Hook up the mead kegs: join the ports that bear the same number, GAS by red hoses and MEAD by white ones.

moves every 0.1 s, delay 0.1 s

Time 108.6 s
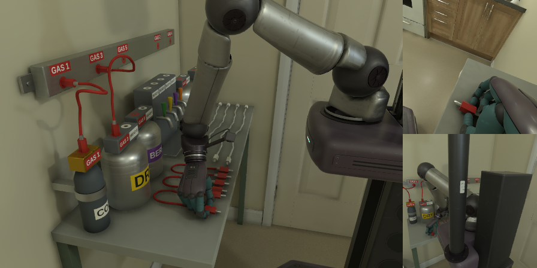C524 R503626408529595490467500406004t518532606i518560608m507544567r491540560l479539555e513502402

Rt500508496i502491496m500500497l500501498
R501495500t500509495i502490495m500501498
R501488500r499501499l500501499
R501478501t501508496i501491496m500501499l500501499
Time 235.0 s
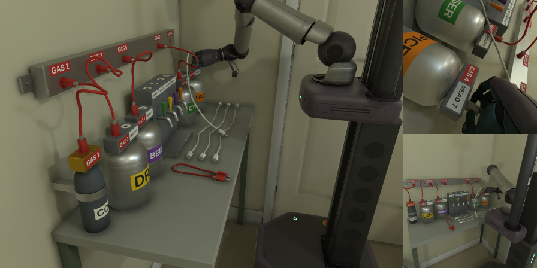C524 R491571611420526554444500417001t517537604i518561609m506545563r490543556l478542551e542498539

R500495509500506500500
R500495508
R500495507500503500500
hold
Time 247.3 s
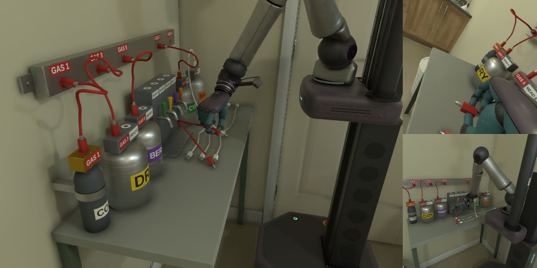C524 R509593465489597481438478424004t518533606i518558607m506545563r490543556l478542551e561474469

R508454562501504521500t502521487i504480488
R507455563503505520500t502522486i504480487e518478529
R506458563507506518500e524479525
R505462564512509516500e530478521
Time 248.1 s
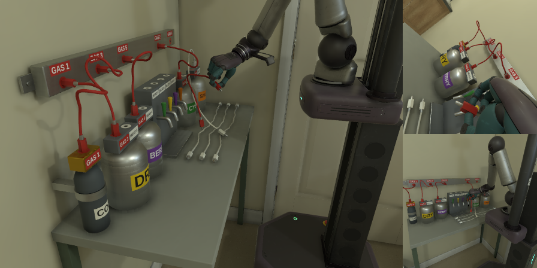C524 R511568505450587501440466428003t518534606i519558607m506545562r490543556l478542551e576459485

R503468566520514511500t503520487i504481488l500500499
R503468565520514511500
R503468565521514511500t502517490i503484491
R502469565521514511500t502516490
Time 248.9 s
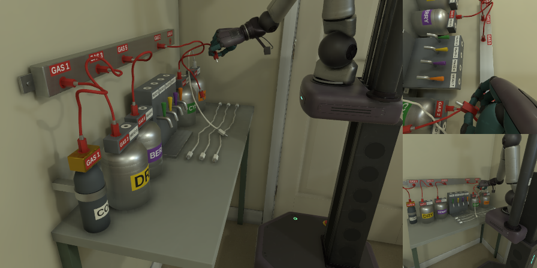C524 R512548547441563551425482436003t518534606i518558608m506545562r490543556l478542550e592452491

R471504568518518502500
R468509568517518502500
R467511568517518501500
R467511568517518501500
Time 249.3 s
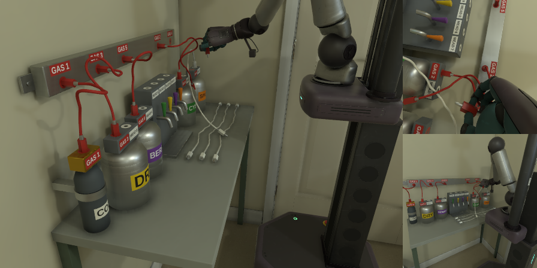C524 R504547569451550572415491448003t518534606i519558608m506545562r490543556l478542550e570461486

R467511567516518501500t503522486i505478485
R468511564516517501500
R473510553513515501500
R479508541510511501500
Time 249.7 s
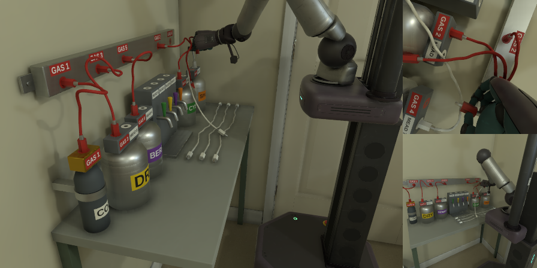C524 R495550590466536587407498464003t518534606i518558608m506545562r490543556l478542550e549477487

R488505525506507501500
Rt503521487i505479487
Rt502517490i504483490m500500499
Rt502512493i503487493r499501499l500501499
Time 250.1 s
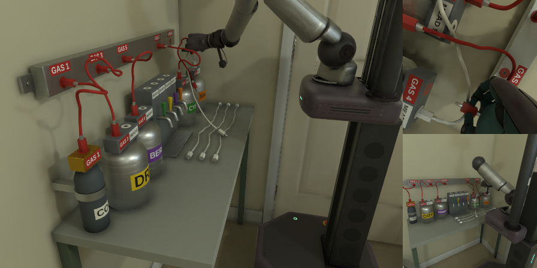C524 R490552601474528593404500473003t518534606i518558608m506545562r490543556l478542550e541487488

Rt501510494i502488494
Rt501511494l500500501
Rm500500501
hold
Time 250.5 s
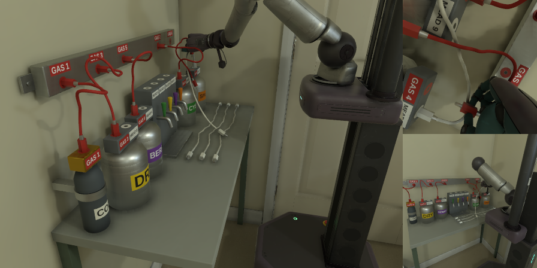C524 R490552601475527593404500474004t517533607i518558608m506545562r489544555l478543550e540487488

hold
Rr500499501
hold
hold
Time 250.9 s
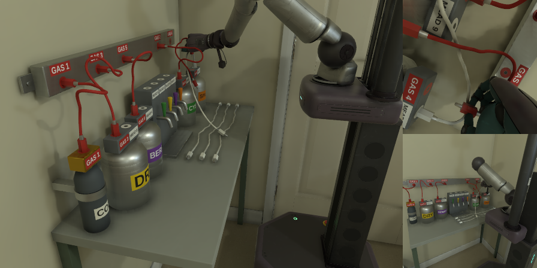C524 R490552601475527593404500474004t517533607i518558608m506545563r489544555l478542551e540487488

hold
hold
hold
hold
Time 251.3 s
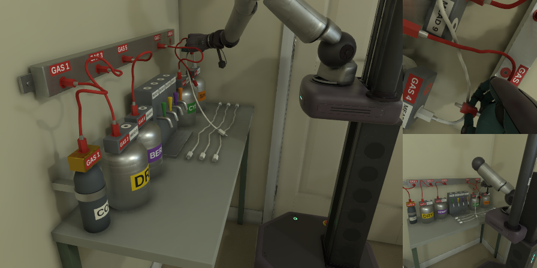C524 R490552601475527593404500474004t517533607i518558608m506545563r490543556l478542551e540487488

hold
hold
R500506501501501501500e493512497
R500514501e489519497
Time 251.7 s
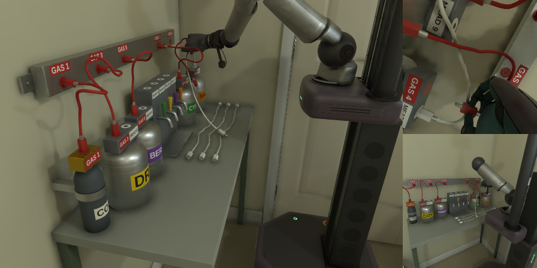C524 R490552601475527593404500474004t517533607i518558608m506545563r490543556l478542551e540487488

R499523500
R499527500501500501500
R500527500
R500524501501500501500
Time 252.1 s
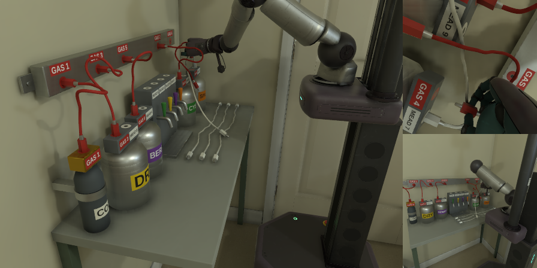C524 R489558601475526593403500474004t517533607i518558608m506545563r490543556l478542551e537493488

R501518500
R501513500
R501507500
hold
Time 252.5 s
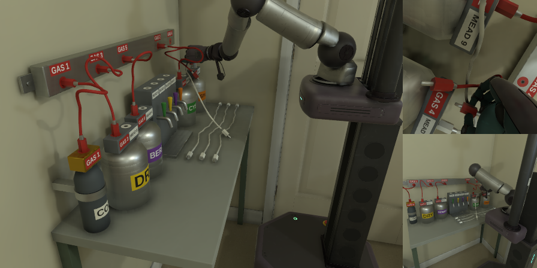C524 R489564601475525593403499474004t517533607i518558608m506545563r490543556l478542551e534499488

hold
hold
hold
hold
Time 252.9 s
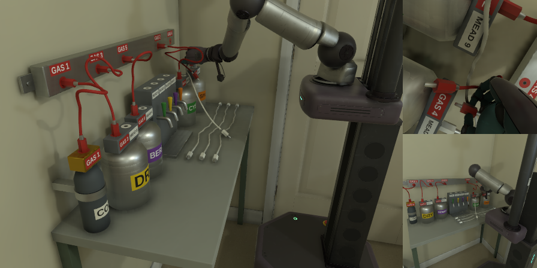C524 R489565601475525593403499474004t517533607i518558608m506545563r490543556l478542551e533500488

R502500501
R502501501
R502503500
R502504500
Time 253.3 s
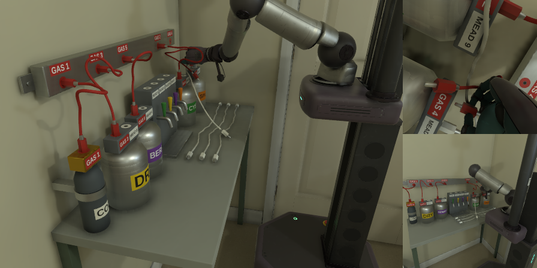C524 R489565601475525593403499474004t517533607i518558608m506545563r490543556l478542551e533500488

R502505500
R502505500
R501505501
R501504501
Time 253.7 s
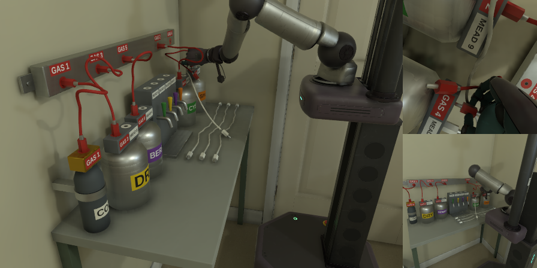C524 R489566601475525593403499474004t517533607i518558608m506545563r490543556l478542551e533501488

hold
Rt502514492i503486493
Rt502516491i503484491
Rt503518489i504482489
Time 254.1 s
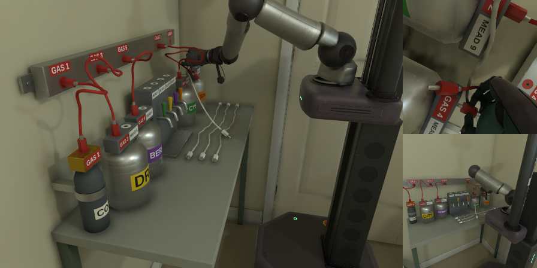C524 R489567601475525593403499474004t516533607i518558608m506545563r490543556l478542551e532502489

Rt503520488i504480488
Rt504522486i505479486
Rt505526483i506476483
R503502501t505528480i506474480
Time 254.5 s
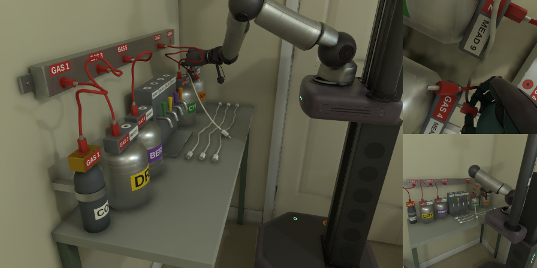C524 R489567601475525593403499474003t516533607i518557608m506545563r490543556l478542551e532502489

R504504501500500499500
R505506501
R507508502
R508510502
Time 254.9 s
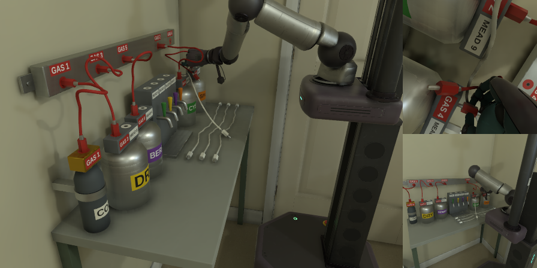C524 R489567601475525593403499474002t516534606i518558608m506545563r490543556l478542551e532502489

R509513503
R508514503
R508513503
hold
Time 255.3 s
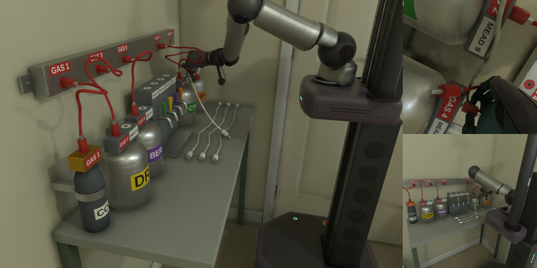C524 R490569601474525593404499474002t516536605i518559608m506545563r490543556l478542551e532503489

hold
hold
hold
hold
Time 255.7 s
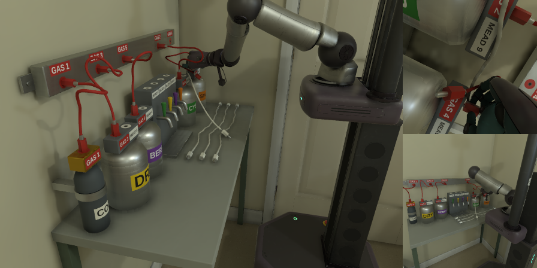C524 R490570601474525593403498474001t514537605i518560608m506545563r490543556l478542551e531504490

R506511503
R507512504
R507514505
R508514505
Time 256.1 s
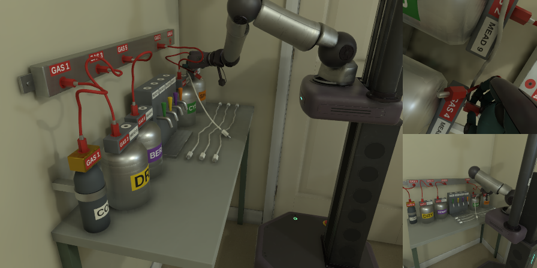C524 R491570602474525593404498474001t514537604i518561608m506545563r490543556l478542551e531504490

Rt507523484i507470478
hold
hold
hold
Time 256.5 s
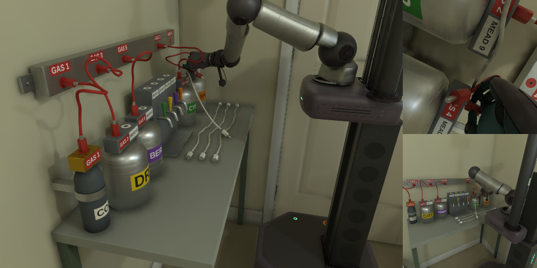C524 R491570602474525593404498474000t514539603i518562608m506545563r490543556l478542551e531504491

R506513503
hold
hold
R506514502
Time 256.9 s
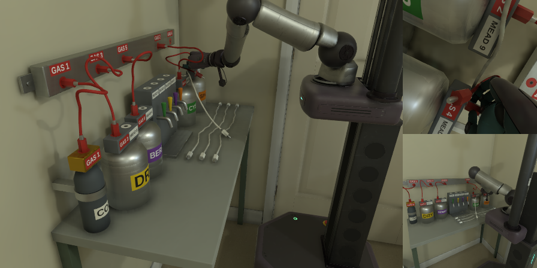C524 R491570602474525593404498474000t513539603i518562609m506545562r490543556l478542551e531504491

hold
hold
R506513502
hold
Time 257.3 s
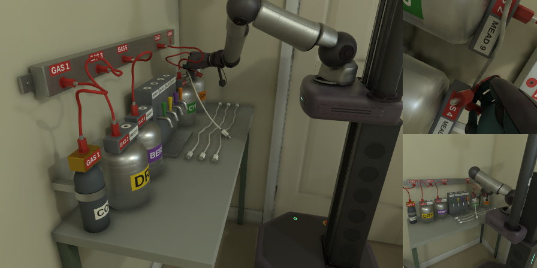C524 R491570602474525593404497474000t513539602i518562609m506545562r490543556l478542551e531505491

hold
R505510502t508519488i507471480m500499501l501499500
R504507501t506508496i504482490m500498504r501498503l501498502
R503505501t505495504i501497498m500500506r500499505l501498506
R502503501t504490504i500504499m500499507r500499506l501498507
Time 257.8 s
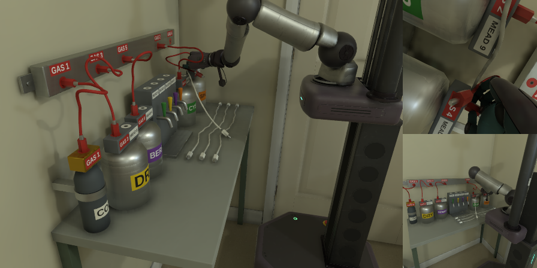C524 R491570602474526593403498474000t514538603i518562609m506544565r490542558l478541552e531504491

R502502501t503490504m500500506r500499504
R502499501i500503499m500500505r500500502
R501497501t500498500i500502499m500500505r500500502l500500502
R500495502m500500506r500500502
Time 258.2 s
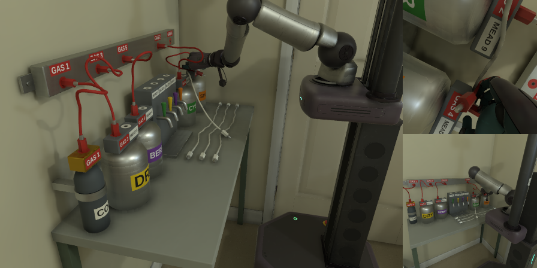C524 R491571602475526593403500474013t518527607i517566608m506544570r490541563l479539558e531504490

R500495502m500501507r500500502
R501495502m500501507
R501496502i500500501r500499501
Rt500501500
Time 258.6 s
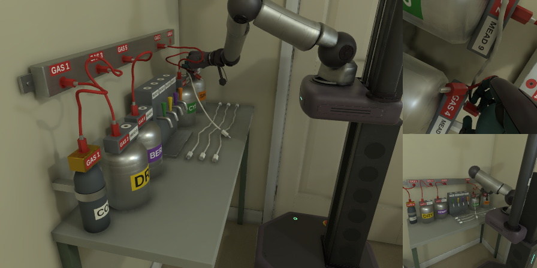C524 R491569602475525593403500474013t518528607i517567607m507544576r490541565l478539560e532503490

hold
Ri500499500m499500502
hold
Rm499500501
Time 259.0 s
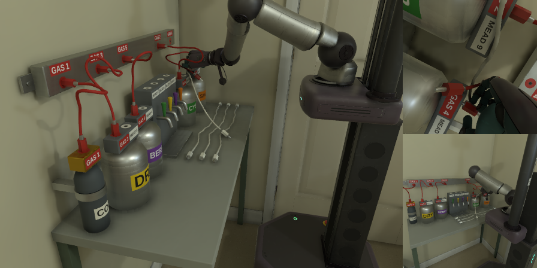C524 R491569602475525593403500474011t518528607i517566608m506544577r490540566l478539560e532503490

Ri500499500
R500496503499500500500m500500501
R499493504498500499500m501500500
R498489505
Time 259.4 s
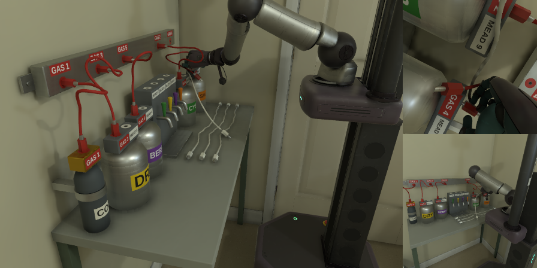C524 R491569602475526593403500474011t518529607i517566608m506543577r490540566l478539560e532502490

R498487505498499499500m500500499
R498487504498499500500
R498488503498499500500m500500499
R499492502498500500500m500501499
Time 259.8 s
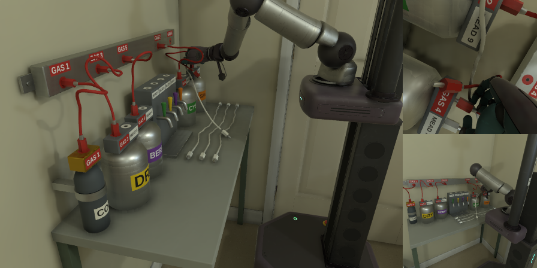C524 R490565603474528592404500473010t518529607i517565608m506543575r490540566l478539560e534499491

hold
Rm500500499
hold
hold
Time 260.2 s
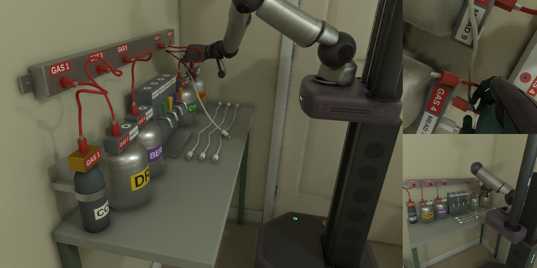C524 R490564603474529592404500473011t518529607i517565608m506544574r490540566l478539560e535496492

Rt500505500i501495500
hold
Ri501495500
Ri500495500
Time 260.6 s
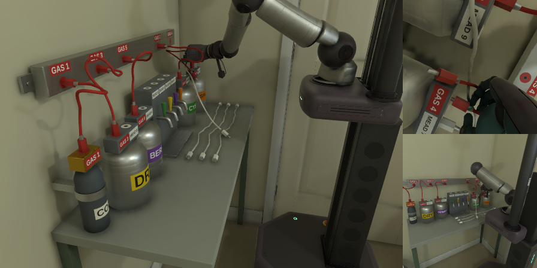C524 R489564603475529592404500473005t518533607i518561608m506543574r490540566l478539560e535496492

Rt500501500i500495500
Rt500502500i501495500
Rt500503500i501495500
Rt500503500i501495500
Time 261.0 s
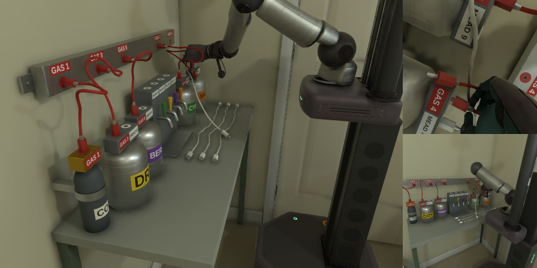C524 R490564603475529592404500473000t518535607i519556608m506543574r490540566l478539560e535496492

Rt500503499i501495499
Rt500507496i501492495m500500499r500500499l501500499
Rt502515490i503485489m500500497r500500497l501500497
Rt503521486i505480484m500500497
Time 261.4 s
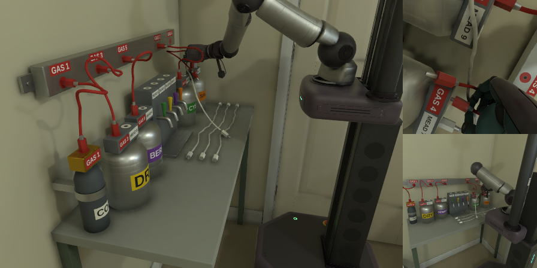C524 R490564603475529592404500473000t518537606i519553608m506543573r490540565l479539559e535496492

Rt502516490i504484489m500500497r500500497l501500497
Rt501511495i502489493m500500497r500500497l501500497
Rm500500497
Rt501513494i502488492m500500497r500500497l500500498
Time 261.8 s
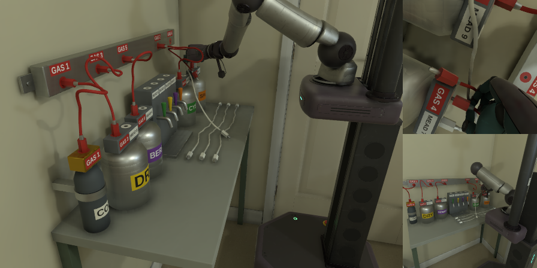C524 R490564604475529592404500473000t518539604i520550607m506545570r490540561l479539555e535496492

Rm500500497l500500498
Ri502487491m500500497r500501497l500500498
Rt502515491i503485488m500500497l500501498
Rt503518489i504483487m500500497
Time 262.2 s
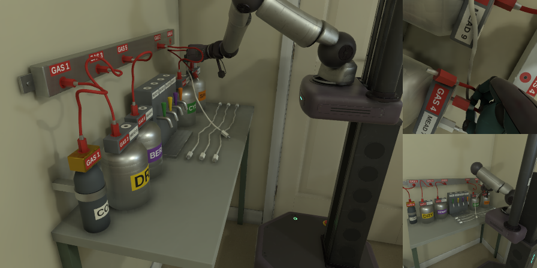C524 R489564604474529592404500473000t518540605i520549607m506545566r490540558l479539553e535496492

R502500500501500500500t503520486i504481484r500501499l500501499
R502501500t504523484i505479482m500500498l500501499
R502502500502500501500t505525481i506477478r499501499l500501499
R502504501503500501500t505526480i506476477r499501499l500501499
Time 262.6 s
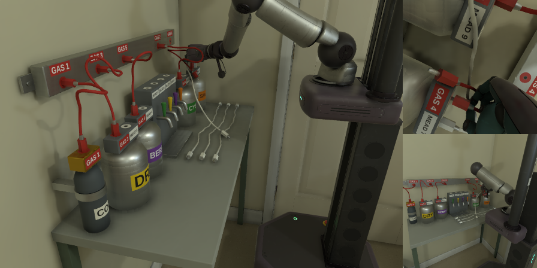C524 R490564603474529592404500473000t517541605i520549607m506546563r490541557l478541551e535496492

R502506501t505526479r500501499
R503509501r500502499
R503512501
R503515501
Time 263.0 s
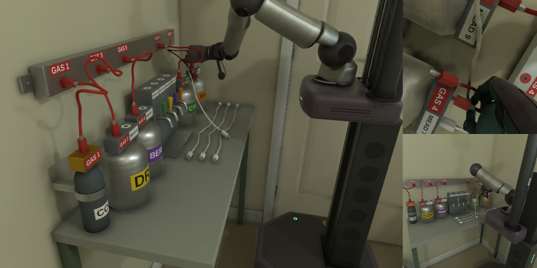C524 R490564604474526593404500473000t517542605i519549608m506546563r490543556l478542551e533499491

R503517500t506526479i507475476
R503514499
R503511498t506526478i507475475m500499501
hold
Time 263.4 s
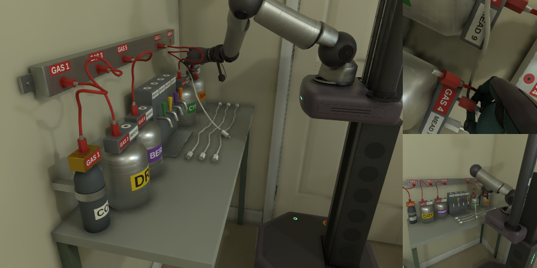C524 R490566604474526593404499473000t516542606i519549608m506546561r490543555l478542551e532500492

R502511499
hold
hold
R501508499
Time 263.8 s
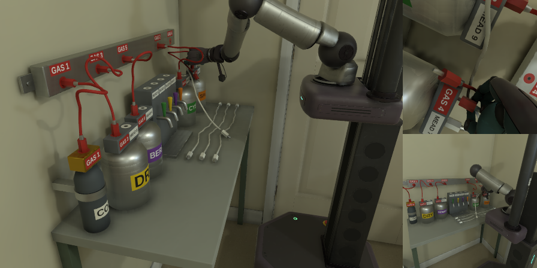C524 R490566604474526593404499473000t516542606i519549608m506546561r490543555l478542551e532500493

R501506500t505518487i505483484m500498504r500499502l500499501
R501504500t502501496i500501495m500496506r500498506l501499503
R501502500t501488500i498514499m500498508r500499506l501498507
R501501500t502487501i498517500m500499512r500498508l501499505
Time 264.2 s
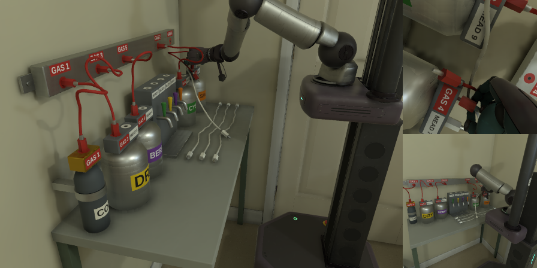C524 R490566604474527593404500473000t516540605i519552607m506544562r490542559l478540553e533500493

R501500500t501488502i498515500m500500512r500499507e498505496
R501496500t501494501i499509499m500501508r500499504l500500502e498504496
R501494499t500499500m500501506e500501496
R500493498l500500502e502496496
